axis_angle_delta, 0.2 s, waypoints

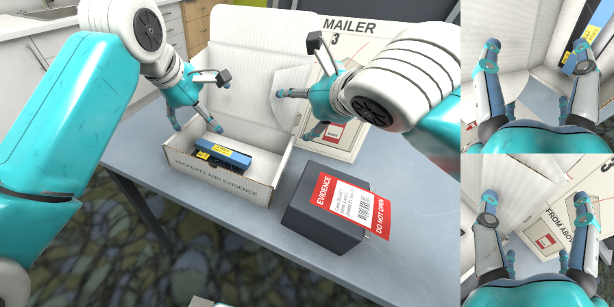R 523 -70 153, 81 10 -57, 5 -99 -12, 126, tips 0 -76 122, 73 0 123, 0 73 123, -73 0 123. L 496 172 123, 57 -13 -81, -60 -74 -30, 126, tips 0 72 123, 73 0 123, 0 -73 123, -72 0 123. Base. Head 14 46. Camera 152 19 352, 68 17 -72, 24 -97 0

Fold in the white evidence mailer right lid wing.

right position: 0.1 0.0 -0.1; rotation: -0.14 0.34 -0.93 0.3; thumb: 0.0 0.6 0.2; index: -0.2 0.0 0.0; middle: 0.0 -0.3 0.0; ring: 0.3 0.0 0.0
left position: 0.0 0.0 -1.2; rotation: -0.98 -0.20 0.06 2.1; thumb: 0.0 0.1 0.0; index: 0.0 0.0 0.0; ring: -0.7 0.0 -0.3
base: 0.0 0.0 0.0
